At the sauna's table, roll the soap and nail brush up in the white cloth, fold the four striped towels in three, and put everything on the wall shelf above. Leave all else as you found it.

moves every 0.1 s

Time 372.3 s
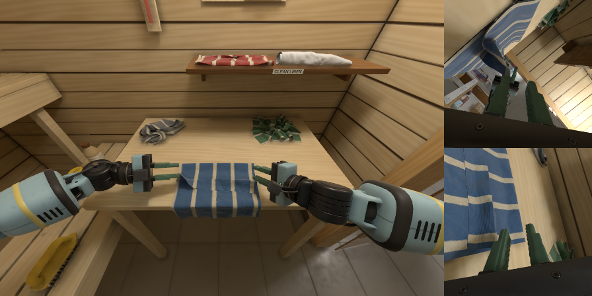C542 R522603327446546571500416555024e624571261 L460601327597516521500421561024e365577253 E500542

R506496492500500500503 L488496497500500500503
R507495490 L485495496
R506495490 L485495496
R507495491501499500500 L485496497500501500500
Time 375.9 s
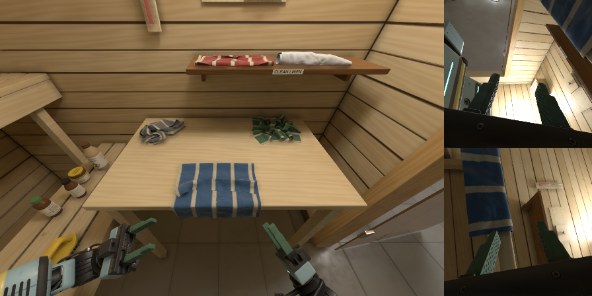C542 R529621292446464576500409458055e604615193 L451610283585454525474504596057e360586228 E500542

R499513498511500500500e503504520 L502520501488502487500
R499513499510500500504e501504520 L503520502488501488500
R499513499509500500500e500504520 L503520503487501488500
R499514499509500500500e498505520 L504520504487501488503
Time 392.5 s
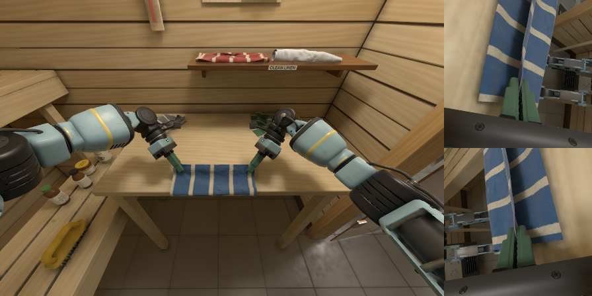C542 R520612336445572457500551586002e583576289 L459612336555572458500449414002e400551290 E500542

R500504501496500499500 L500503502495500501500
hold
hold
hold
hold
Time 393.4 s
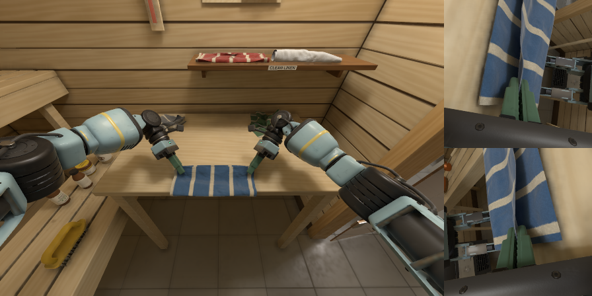C542 R520614336445568451500559581002e577575290 L460614335555568451500442419002e406556292 E500542

hold
hold
hold
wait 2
R501501499
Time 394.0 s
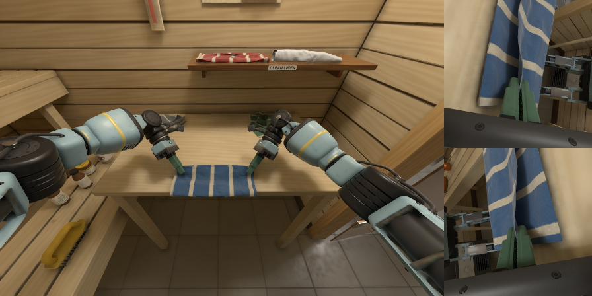C542 R520614336446568451500559581002e577575291 L460614335554568451499442419002e406556292 E500542

hold
hold
hold
R500500500500500500520 L500500500500500500520
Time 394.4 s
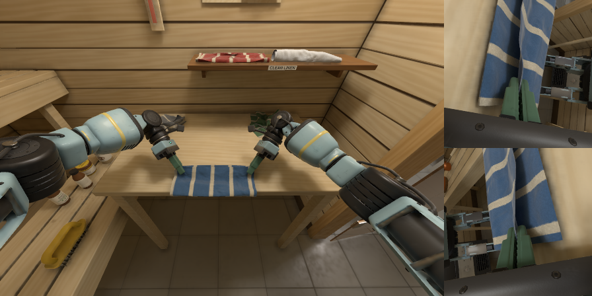C542 R520614336446568451500559581002e577576290 L460614335554568451499442419002e406556292 E500542

hold
hold
hold
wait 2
R503496504503500501500 L496496504503499500500
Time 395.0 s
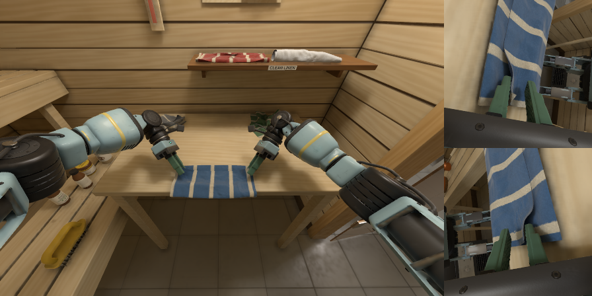C542 R520614336446568451500559581022e577576290 L460614335554568451499442419022e406556292 E500542

R507492508506500502500 L492493508506499499500
R509491510507501501500 L490491510508499499500
R508492510508501501503 L491492510508499499503
R509492510508501501500 L491491510508499498500
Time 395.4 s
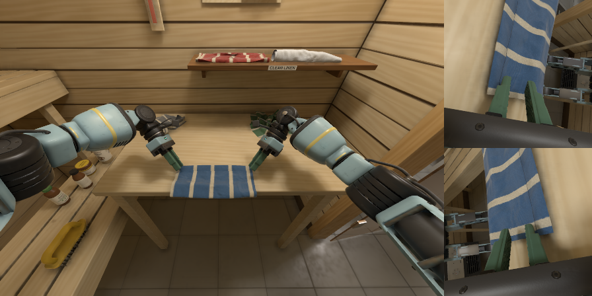C542 R523611339444572458500550586024e581574290 L456611339556572459500450413022e402553291 E500542

R508492509507501502500 L492492509507499498500
R505495506504500501500 L495495505504499499500
L498498502
hold
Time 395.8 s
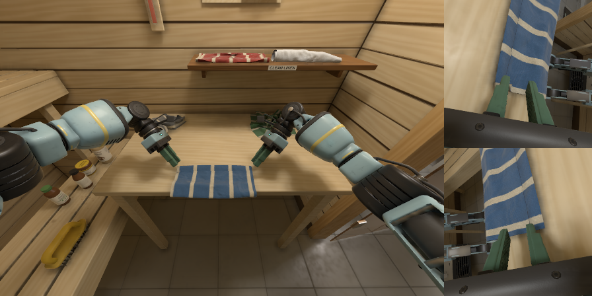C542 R525609342443573463499544590025e583573290 L454609342558574464500456410025e399551290 E500542

hold
hold
hold
R499497499504500500500 L500498499504500500500
R499494497508501501500 L500495497508500500500
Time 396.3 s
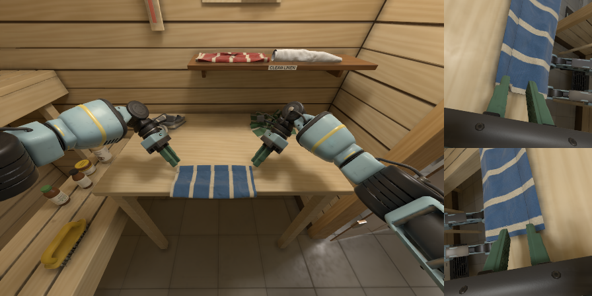C542 R525608342443575466499541591025e584573289 L454608341558575467500460409025e398551289 E500542

R499491495513501502500 L499490495512500499500
R499489494516501502503 L498489494516500498503
R498488494517501502500 L498489494518500497500
R498489494518500502500 L498489493517500498500
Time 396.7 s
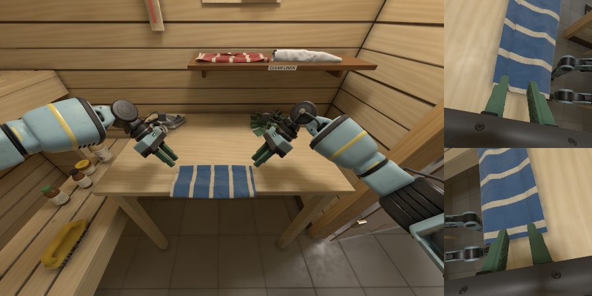C542 R524604339440579485499518598028e596576284 L453604339560579485499482402028e385547282 E500542

R498490494518500502500 L499490493517500498500
R498491493517501502504 L500491493518500498503
R498493493517501502500 L499494493517500498500
R499494493518500502500 L499494493517500497500
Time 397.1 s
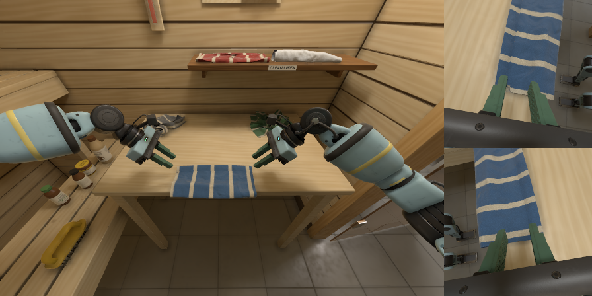C542 R523600336438578506500492600032e605578277 L453600336562578506499508400031e374545273 E500542

R499496493518500502500 L499496493517500497500
R499497493517500502503 L500498492517500498504
R499499492517500502500 L500500492517500499500
R500500492518499502500 L500500492518501498500e486500481
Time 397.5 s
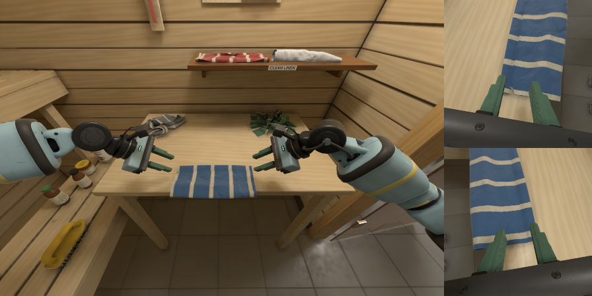C542 R523599333435571526500466594035e613580269 L453599333564572526500534406035e367546264 E500542

R500501492518499501500e514508481 L500501492518501498500
R500502492517499501504 L500502492517501499504
R499504491517499501500 L500504492517501499500
R500501493518499502500 L501501492518502498500e491502485
